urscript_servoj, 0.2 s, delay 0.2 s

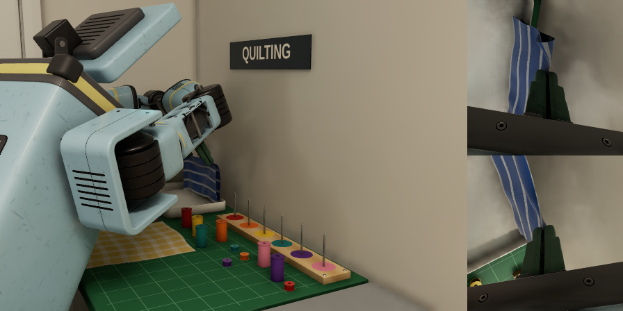R joints 139 -4 -104 55 78 -86 0, 696 -22 146, 45 -29 -85, 72 -45 53, 2. L joints 132 14 -93 44 -83 63 -93, 782 113 143, 44 -28 -85, 71 -47 52, 2. Torso joints 279. Base. Camera -560 -808 418, 86 48 -17, 49 -87 0
servoj([2.4345, -0.0663, -1.8194, 0.9513, 1.3664, -1.5016, 0.0038]) # right
rq_move(251) # right
servoj([2.3103, 0.2399, -1.6271, 0.7755, -1.4452, 1.0964, -1.6199]) # left
rq_move(251) # left
set_torso([0.279])
set_base([0.000, 0.000, 0.0000])

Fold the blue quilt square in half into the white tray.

servoj([2.4296, -0.0682, -1.8360, 0.9457, 1.3637, -1.4854, 0.0054]) # right
rq_move(255) # right
servoj([2.2971, 0.2308, -1.6265, 0.7593, -1.4488, 1.0783, -1.6275]) # left
rq_move(255) # left
set_base([0.000, 0.000, -0.0001])
